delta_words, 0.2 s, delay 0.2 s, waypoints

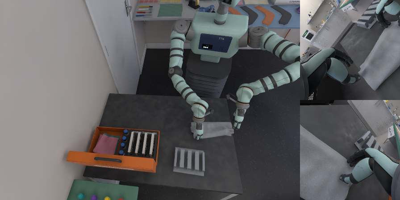R 216 993 458, 1 99 17, -7 17 -98, 35, tips 13 16 104, 18 64 105, 4 63 106. L 419 931 482, 0 100 -2, 20 2 98, 34, tips 13 -16 104, 17 -63 105, 4 -62 105. Base. Camera 1010, -6 80 59, 100 8 0

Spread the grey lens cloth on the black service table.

R left 1 down 1 near 3 tipnear 1 open 1t500500500i500501500m500501500 L left 1 open 1t500500500i500500500m500500500 B500500500
